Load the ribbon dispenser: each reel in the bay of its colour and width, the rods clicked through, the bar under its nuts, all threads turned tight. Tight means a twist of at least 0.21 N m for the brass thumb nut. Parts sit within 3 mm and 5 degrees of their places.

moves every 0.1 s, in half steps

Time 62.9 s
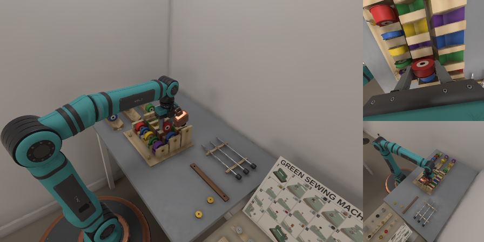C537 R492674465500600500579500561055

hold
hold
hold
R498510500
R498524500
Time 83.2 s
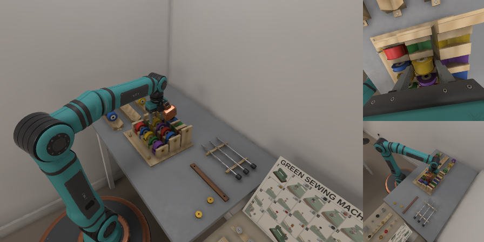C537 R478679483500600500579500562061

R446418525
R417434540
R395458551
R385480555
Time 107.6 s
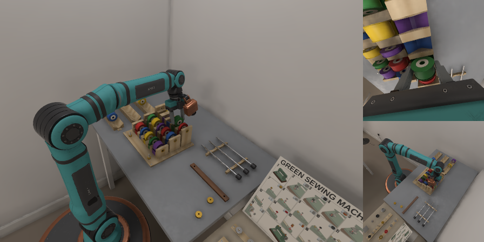C537 R507674476513598484579500562055

R498526498
R500514498
hold
hold
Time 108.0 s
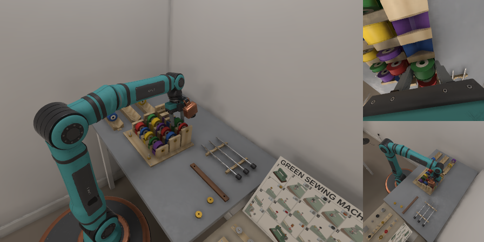C537 R507676476513598484579500562055

R500500498500500500510
R500500498500500500506
R498496498
R497484497
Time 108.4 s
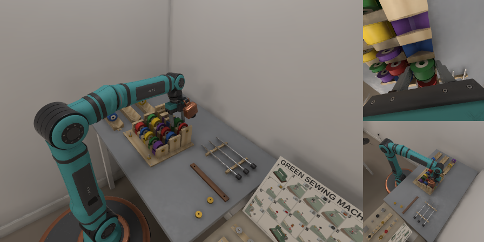C537 R507677477513598484579500562061

R497468497
R500442498
R496418499
R480412502
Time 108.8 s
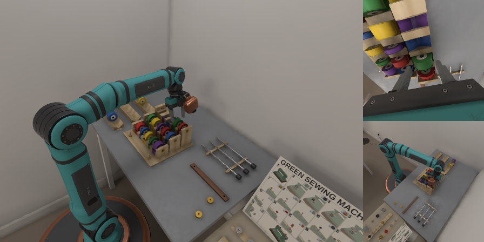C537 R507667477513598484579500562061

R457422510
R422448520
R394474528502500502500
R373496535505500505500
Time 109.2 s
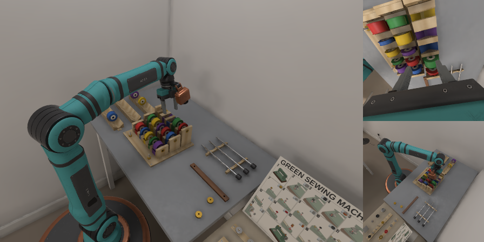C537 R494659480513598484579500562061

R365510537510500508500
R363520537510500508500
R365524537510500508500
R365528537508500508500
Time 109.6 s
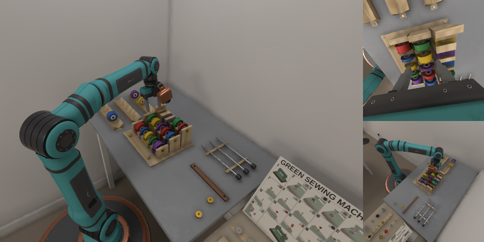C537 R472662487510599489579499562061

R365530537508500508511
R365532537508500508500
R365534537508500508500
R365534537508500508500
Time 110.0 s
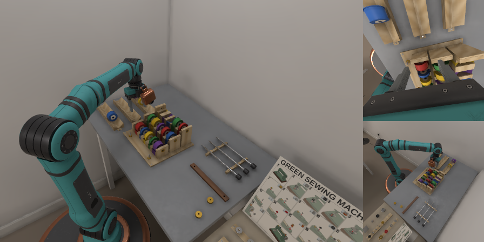C537 R450668494506600493579499562072

R367534537508500508500
R367534537510500508500
R371534536510500510500
R378532534510500508500
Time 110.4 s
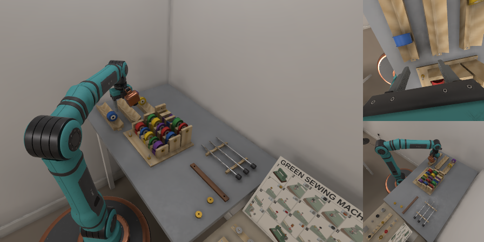C537 R428674500502600498579499562072

R390530531
R403528526
R419528521
R445526512
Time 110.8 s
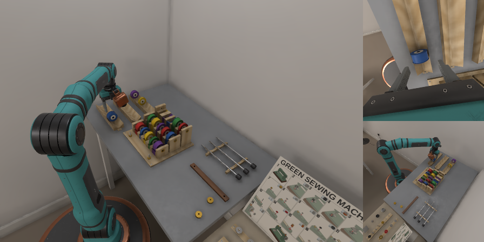C537 R412679505501600500579499562072

R471522507
hold
R496506499500500502500
hold
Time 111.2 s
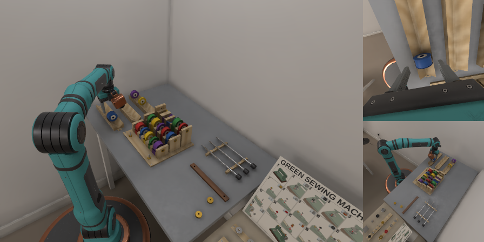C537 R410681505501600500579500562072

hold
hold
R499510496
R499524496
R499542496
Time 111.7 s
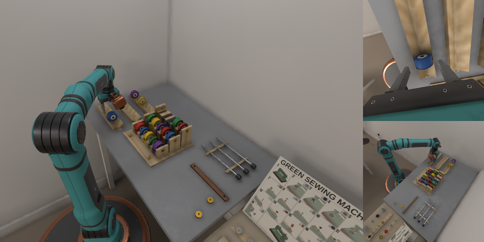C537 R410683505500600500579500562072

R498554498
R498548498
R498536498
hold
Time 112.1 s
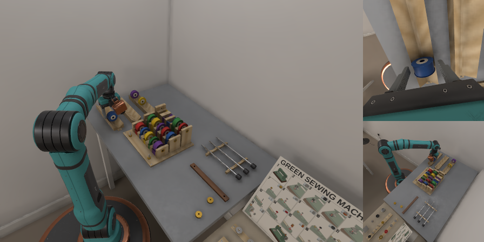C537 R410691505500600500579500562072

R499506496
hold
R500498498500500500476
hold
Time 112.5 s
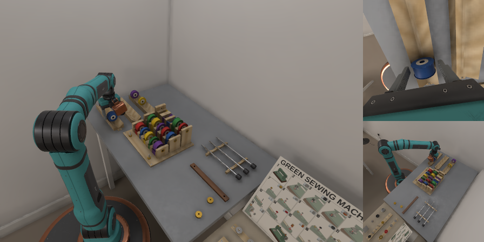C537 R410692505500600500579500562070

hold
hold
R499496496
R499486496
R499470496500500500490
